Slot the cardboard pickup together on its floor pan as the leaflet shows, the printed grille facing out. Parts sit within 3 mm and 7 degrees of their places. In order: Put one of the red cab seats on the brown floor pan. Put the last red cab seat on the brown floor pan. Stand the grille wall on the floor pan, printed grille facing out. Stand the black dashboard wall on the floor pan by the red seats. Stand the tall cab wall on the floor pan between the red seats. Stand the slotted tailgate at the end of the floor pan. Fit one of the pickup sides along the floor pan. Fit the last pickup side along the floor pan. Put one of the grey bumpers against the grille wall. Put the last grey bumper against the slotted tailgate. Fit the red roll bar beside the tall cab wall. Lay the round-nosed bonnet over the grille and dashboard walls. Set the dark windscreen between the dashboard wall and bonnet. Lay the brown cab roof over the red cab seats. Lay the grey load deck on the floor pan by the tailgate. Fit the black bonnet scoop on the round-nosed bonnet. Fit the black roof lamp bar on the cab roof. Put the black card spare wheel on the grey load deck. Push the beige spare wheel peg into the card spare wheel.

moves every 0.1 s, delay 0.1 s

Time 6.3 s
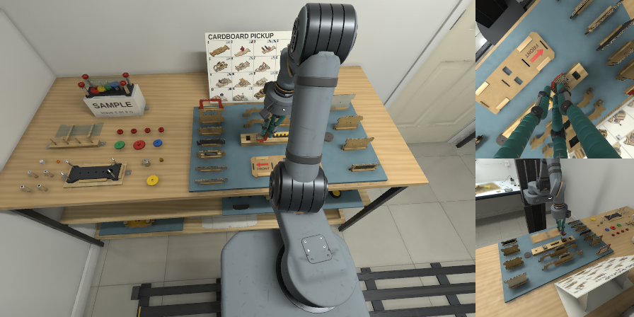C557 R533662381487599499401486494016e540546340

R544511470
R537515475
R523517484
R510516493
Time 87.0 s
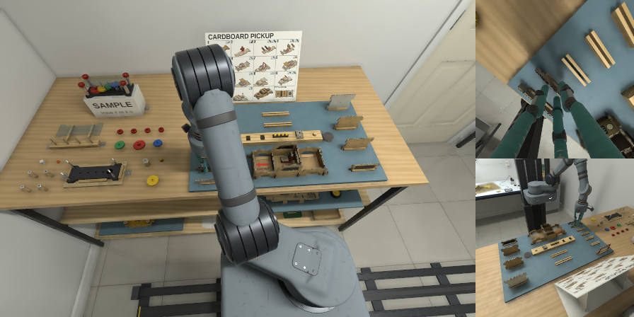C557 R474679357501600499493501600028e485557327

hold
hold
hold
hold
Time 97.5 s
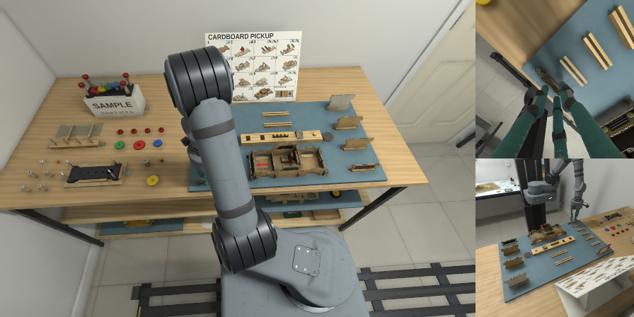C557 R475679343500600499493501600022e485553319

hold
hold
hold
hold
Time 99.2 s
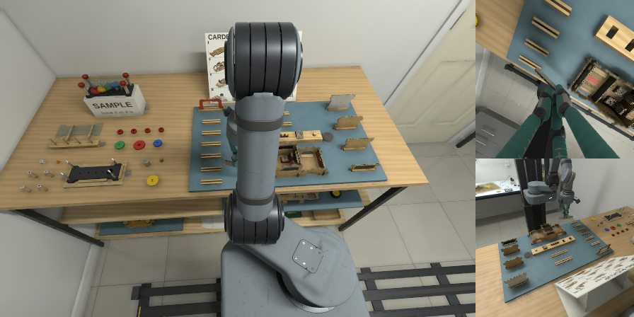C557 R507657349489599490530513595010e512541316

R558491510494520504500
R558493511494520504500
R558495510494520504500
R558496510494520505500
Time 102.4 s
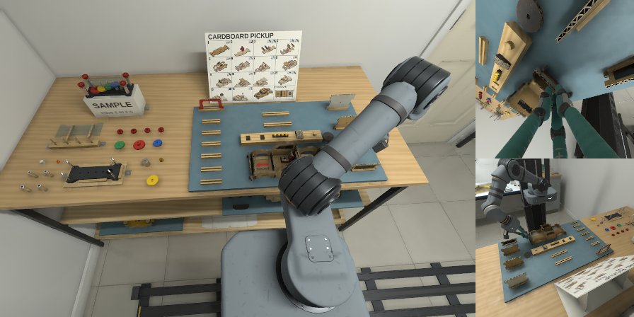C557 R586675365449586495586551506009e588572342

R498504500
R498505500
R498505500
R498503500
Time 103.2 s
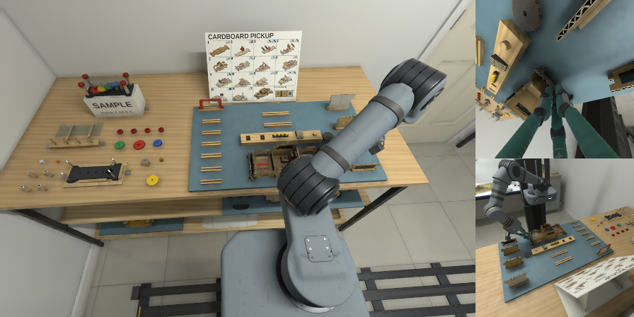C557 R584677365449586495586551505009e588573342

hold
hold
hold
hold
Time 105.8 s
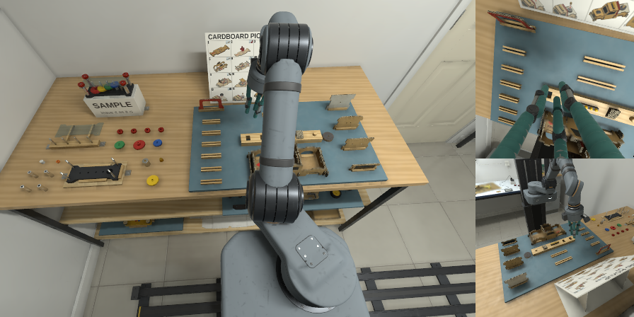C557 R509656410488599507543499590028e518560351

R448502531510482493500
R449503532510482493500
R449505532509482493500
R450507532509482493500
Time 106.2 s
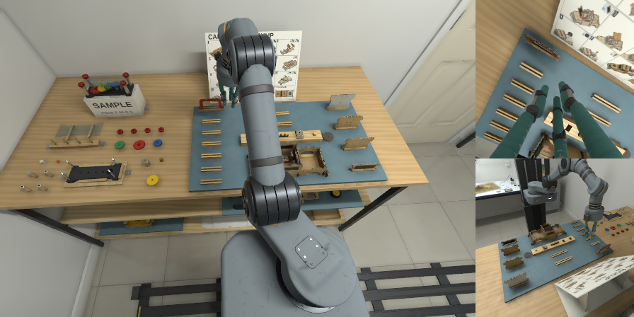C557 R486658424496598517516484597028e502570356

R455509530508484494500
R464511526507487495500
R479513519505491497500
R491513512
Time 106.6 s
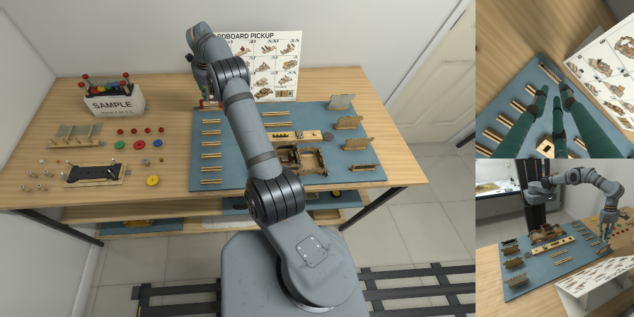C557 R469662434499597526494474596028e493586361

R499508506
R501503503501500501500
hold
hold
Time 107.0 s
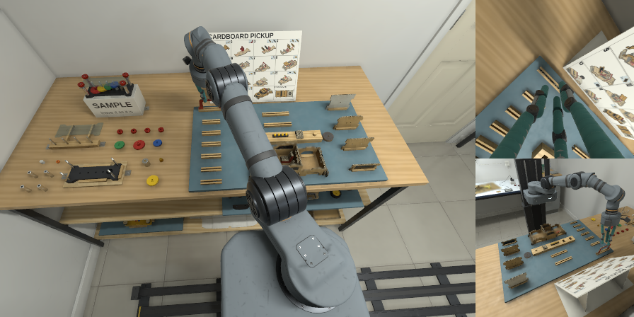C557 R468664436498596527494473596028e492588362

hold
hold
hold
hold
R501505503
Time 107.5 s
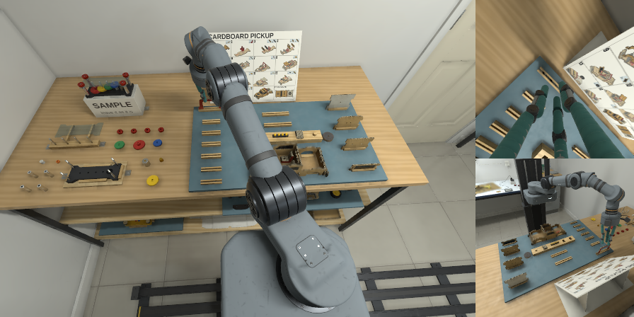C557 R469664436498596527494473596028e492588362

R502511505500500499500
R502513503
R500512499
R499507498
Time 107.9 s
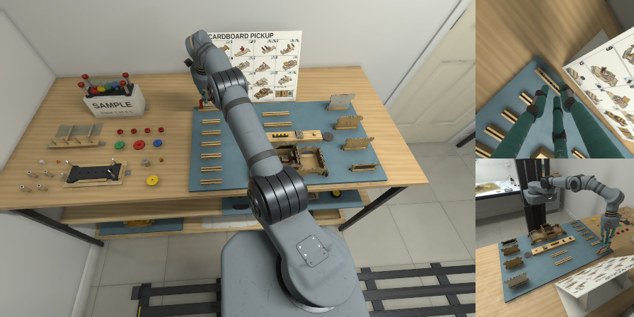C557 R469669437499596527494473596028e492592362

hold
hold
R501500501500500500480
hold
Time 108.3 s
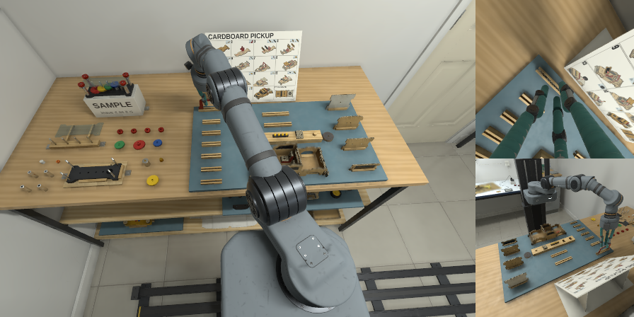C557 R469670437499596527493473596028e492592363

hold
hold
hold
R500500500
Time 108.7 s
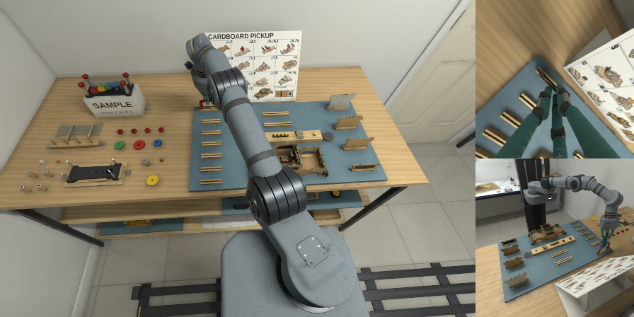C557 R469670437499596527493473596012e492592363

hold
hold
hold
hold
R500500502
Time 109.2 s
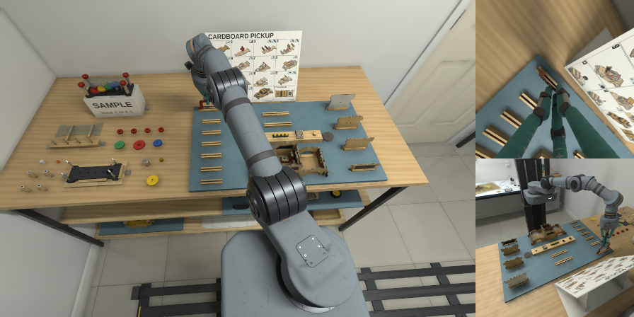C557 R469670436499596526493474596011e492592363

hold
hold
R500496502
R500491502
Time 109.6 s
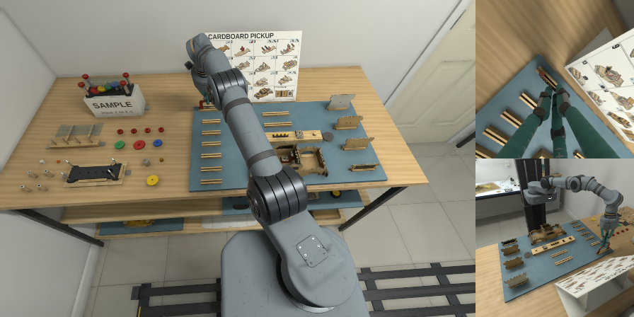C557 R469670436499597526493474596011e493592363

R500484501
R501481500502499500500
R511482493501493499500e502468488
R523483481499487498500
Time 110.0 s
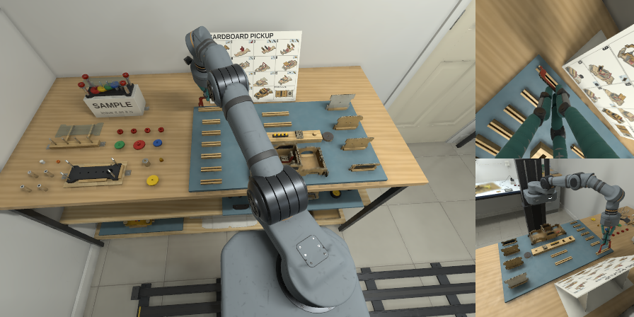C557 R472663435499597526489474596009e493585360

R536481469498482498500
R545482463497478497500
R550485461496477496500
R548487460495476496500
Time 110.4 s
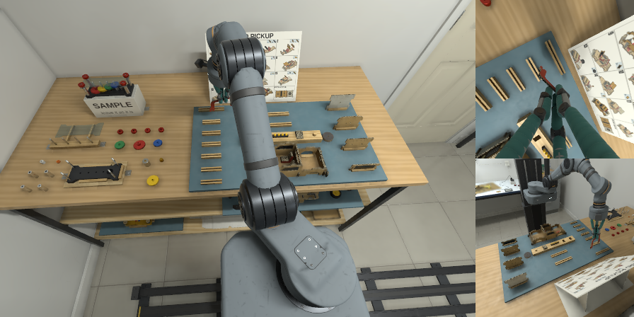C557 R489655420495597522459477588009e504562350

R548488459495476496500
R550488459495476495500
R550488460495475495500
R550489460495475496500
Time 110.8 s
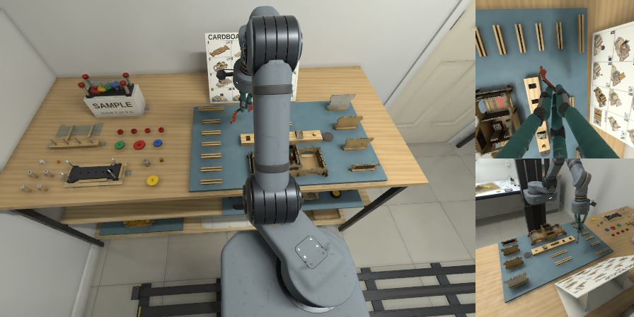C557 R511649403494599516428485568009e517549339

R550490459495476496500
R551490459495476496500
R551490460494475496500
R551491460494475495500
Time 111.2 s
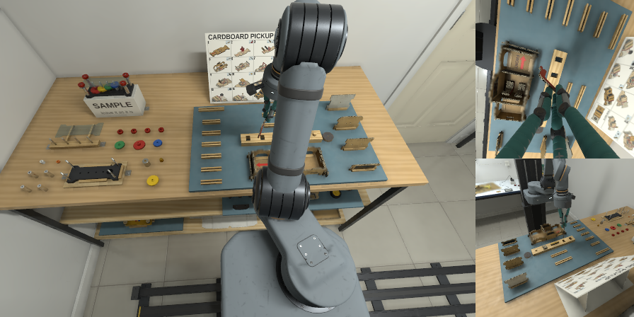C557 R533644386494599508408492538009e528542329

R551492460495475495500
R550493460495476496500
R546496463495478496500
R540503470496481496500
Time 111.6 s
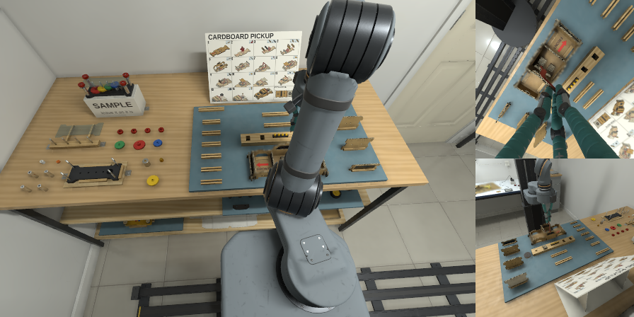C557 R554641369498600502400498503009e537538319

R524520482497489498500
R508535494
R501534500498499499500
R499524500499500499500
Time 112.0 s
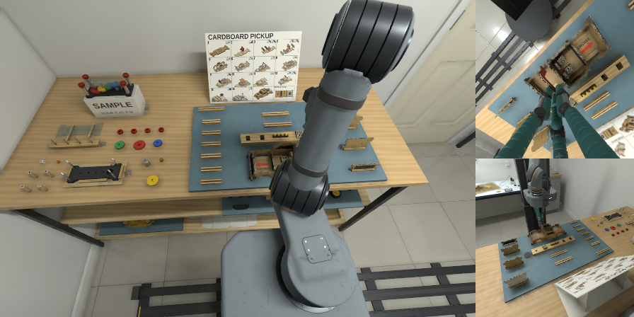C557 R560654364500600499400500492009e542540324

R500512499
hold
hold
hold
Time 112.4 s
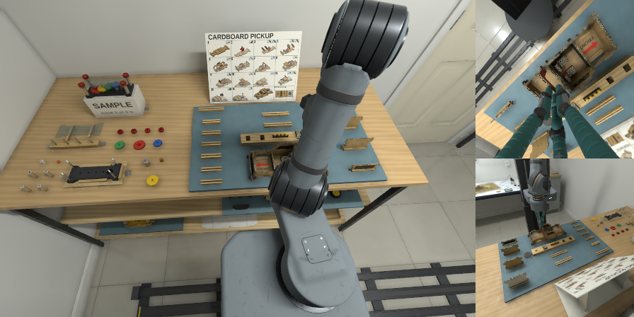C557 R560656364500600499400500493009e543540326

hold
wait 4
R499501500
R499502500500500501500
R499503500
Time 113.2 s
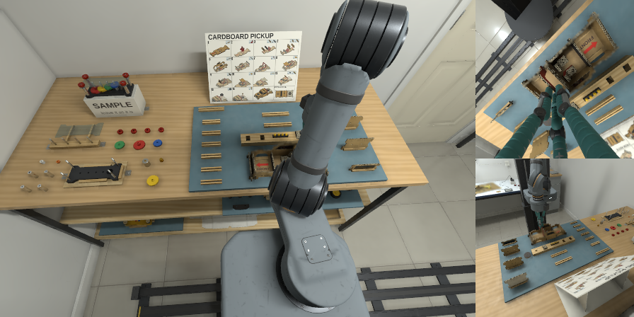C557 R560656364500600499400500493009e543540327

R499504500500500501500
R499504499
R500504499
R500504500
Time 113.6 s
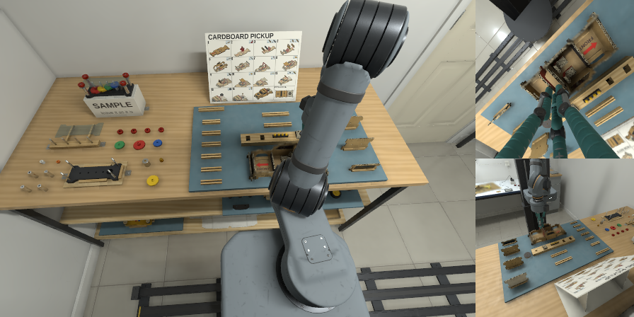C557 R559658364499600499400499493009e544541328

R500504500
R500504500
R500504500
R500505500
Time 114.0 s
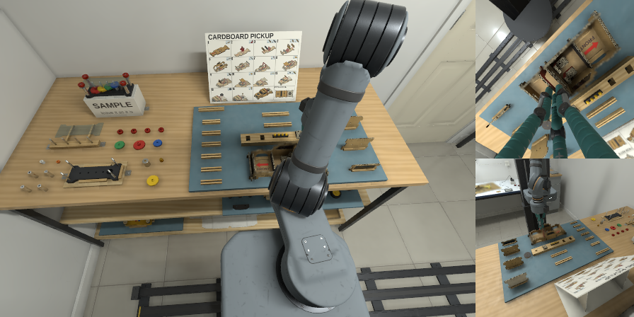C557 R559660364499600499400499493009e544542329

R500505500
R500504500
R500504500
R500505500
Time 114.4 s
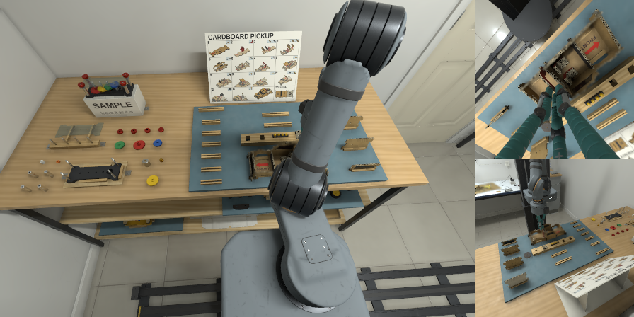C557 R559662364499600499400499493009e545542331

R500505500
R500504500
R500502500
R500500500
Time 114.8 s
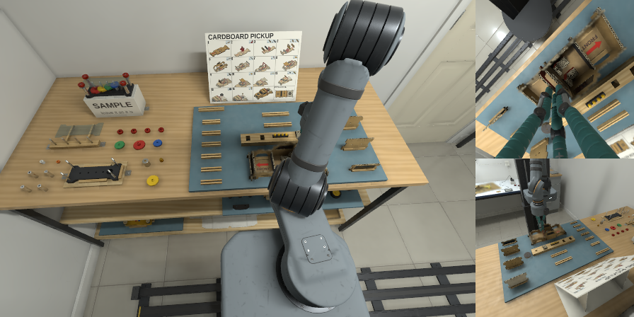C557 R559664364499600500400499493009e545543332

hold
hold
hold
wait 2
R500500500500500500507
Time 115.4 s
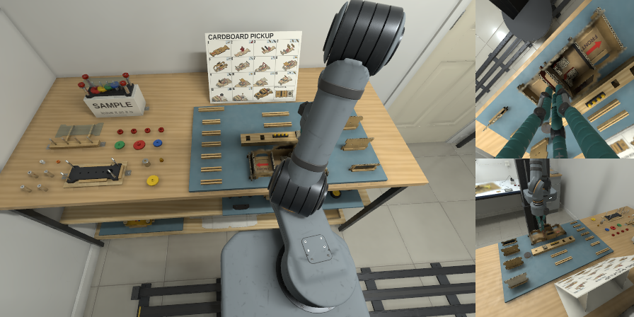C557 R559664364499600499400499493009e545543331

hold
hold
hold
hold
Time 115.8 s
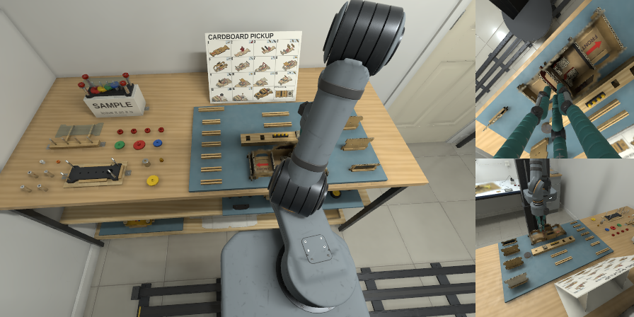C557 R559664364499600500400499493017e545543331

hold
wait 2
R500500499
hold
hold
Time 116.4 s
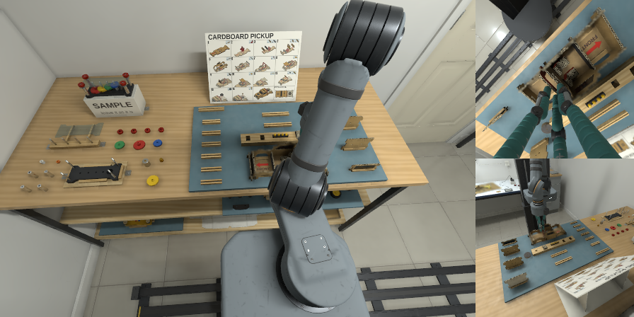C557 R559664364499600500400499493016e545543331

R500497500
R500494500
R500490500
R501488501499498500512
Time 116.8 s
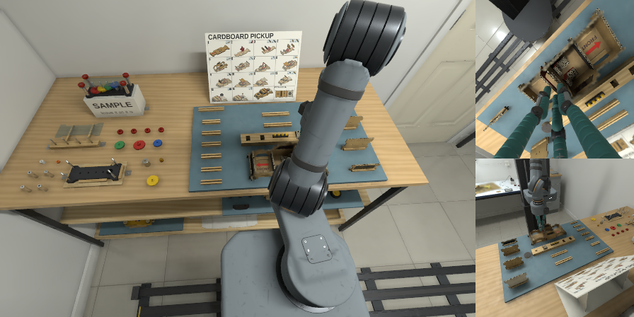C557 R559662363499600500400499493016e544542329

R509488508500492500500
R518490516500486500500
R527493523500480501500
R532496527500475501500
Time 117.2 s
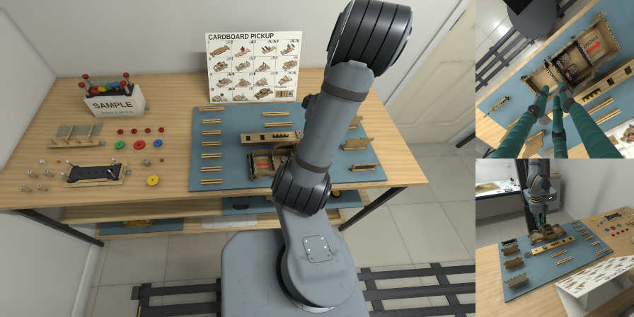C557 R565657368499600499403499478028e549543332

R535498529500474500500
R535499529501473499500
R534499530501473500500
R534500529501473500500
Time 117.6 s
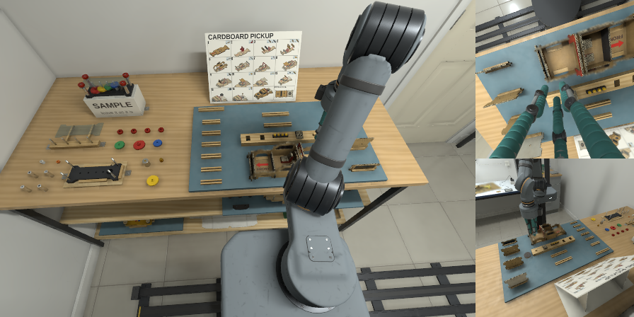C557 R580656381499600498419498441028e561549340

R535501529501473500500
R535501530502473500500
R535502530502473500500
R535503530502473499500
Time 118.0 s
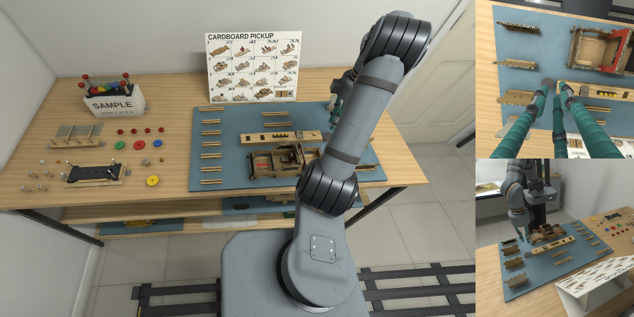C557 R595656394498600498450497414028e574558349

R535504530502473499500
R534504530501473500500
R529505526501477500500
R524506521502482499500
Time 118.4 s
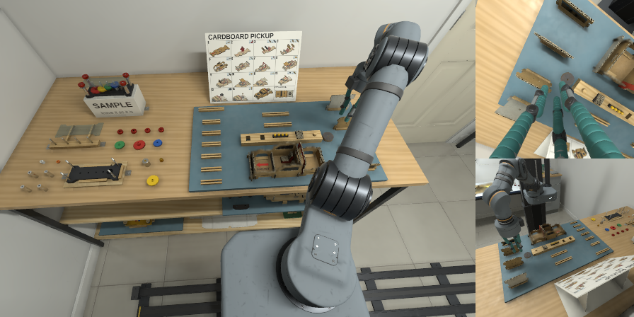C557 R610658406498600497488497401028e585576358

R518507516502486499500
R512509511502490500500
R508510507501495500500
hold
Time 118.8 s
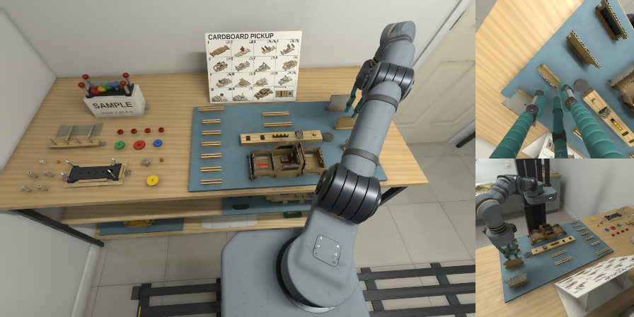C557 R617662412499600499506499400028e590590361

hold
hold
hold
hold
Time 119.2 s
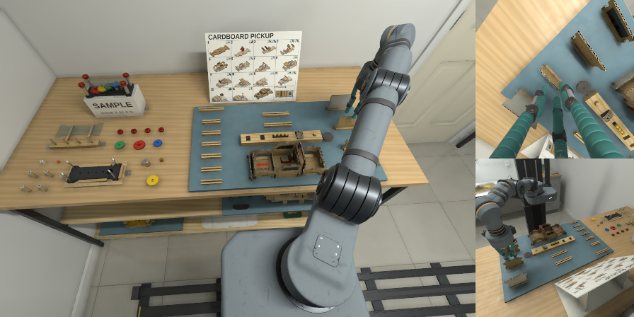C557 R617662412499600499507499400028e590591361

hold
hold
R502504501
R503508501501500499500
R503510499
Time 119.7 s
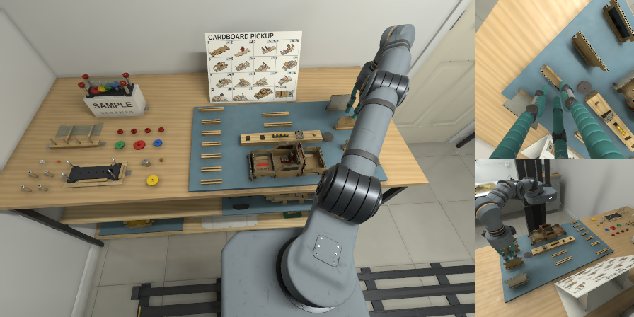C557 R618664413500600499507499400028e590591361

R500508498
R500505499
hold
hold
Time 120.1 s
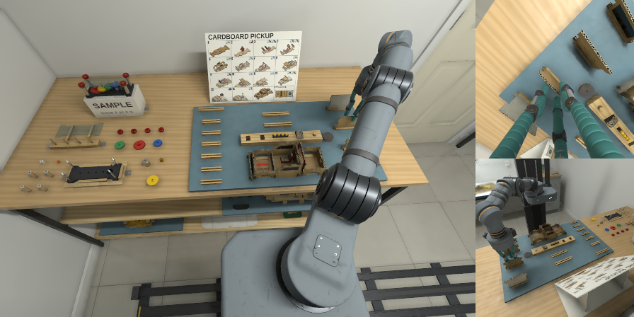C557 R618667412500600500507500400028e590588360

R500500500500500500479
hold
R500500500
hold
hold
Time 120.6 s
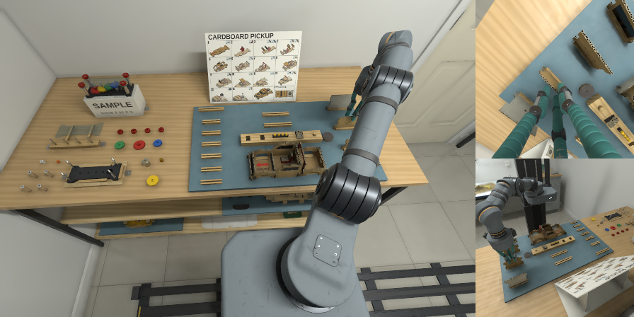C557 R618667412500600500507500400012e590588360

hold
hold
hold
R500496500
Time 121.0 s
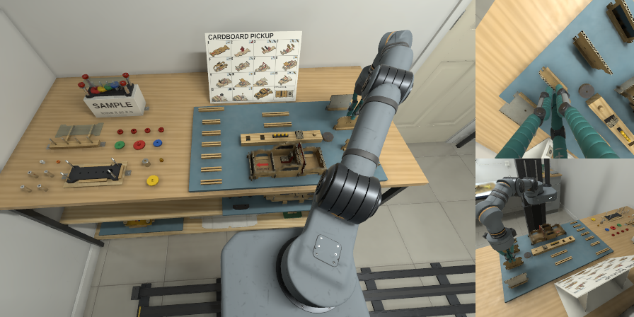C557 R618667412500600500507500400009e590588361

R500491500
R500487500
R498485499499499499500
R487482494496495496500
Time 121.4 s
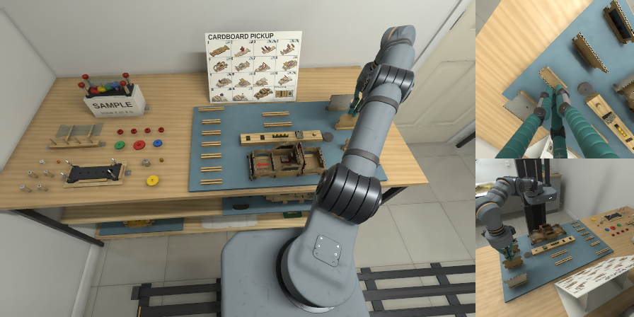C557 R618661412500600499507499400009e590587360

R474480488493491493500
R459480481490487489500
R452482476488484486500
R449484475487482485500
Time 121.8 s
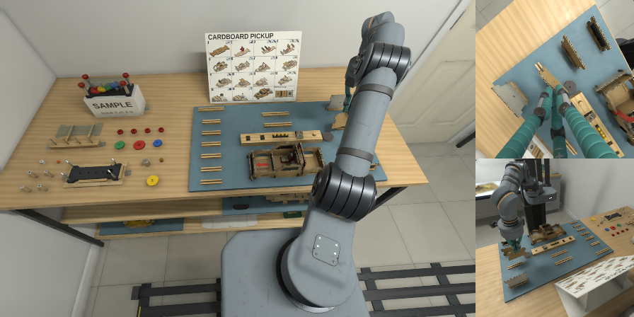C557 R602653405517598488524484404009e572569359

R449486474486482485500
R449488474485482485500
R449490474486482485500
R449491474486482486500
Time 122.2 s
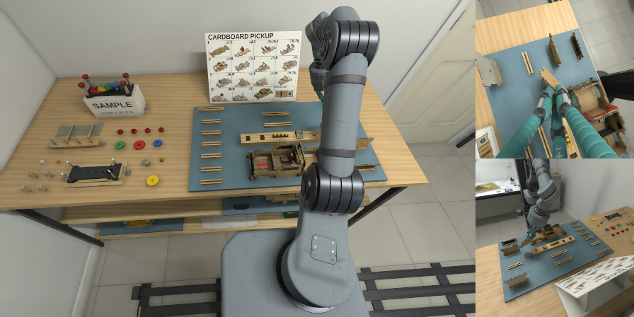C557 R581647394543588479543459419009e548559355

R449492474486482485500
R449494475486483485500
R448495475486483485500
R448497475485482485500
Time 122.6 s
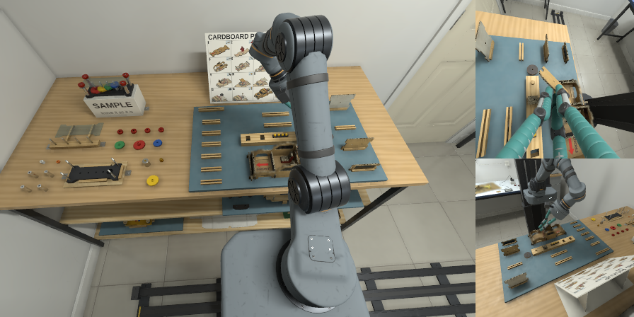C557 R558644383567571478550435443009e524558353

R449499475486482485500
R450502475486483485500
R450505476487483485500
R449509477487482486500
